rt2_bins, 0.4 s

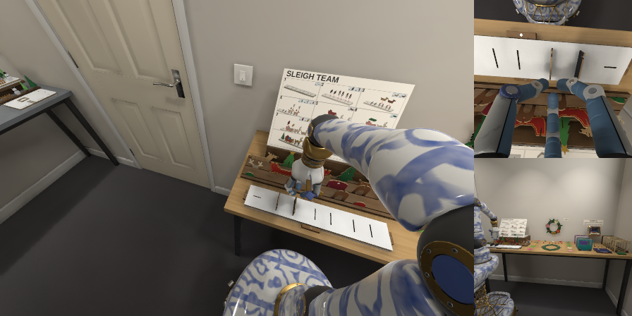R 370 64 103, -1 -2 -100, 48 88 -2, 15, tips 0 -16 147, 13 8 146, -14 8 146. Base. Head 16 48. Camera 15 173 605, 65 19 -74, 28 -96 0

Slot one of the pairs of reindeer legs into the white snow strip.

0 150 131 136 128 127 40 228 128 128 128 128 128 128 128 128 128 128 128 128 128 128
